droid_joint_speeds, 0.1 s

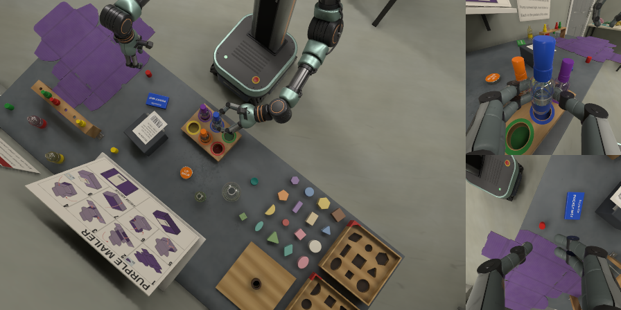R joints 49 -14 56 -10 -105 -22, 636 -111 176, 0 0 -100, 86 50 0, 34, tips 0 -26 146, 12 25 147, -12 25 147. L joints 14 23 70 88 -58 8, 620 255 114, 60 -69 -40, -76 -65 -2, 29, tips 0 21 144, 12 -25 147, -12 -24 146. Torso joints 843. Base. Camera 850 504 1303, -13 -10 -99, -63 77 0

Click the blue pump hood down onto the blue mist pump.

[0.00, 0.00, -0.01, 0.00, 0.00, 0.00, 0.73, 0.000, 0.000, 0.000, 0.000, 0.000, 0.000, 0.000, 0.000, 0.000, 0.00, -0.02, -0.03, 0.00, 0.01, -0.03, 0.89, 0.000, 0.000, 0.000, 0.000, 0.000, 0.000, 0.000, 0.000, 0.000, 0.000, 0.000, 0.000, 0.00]
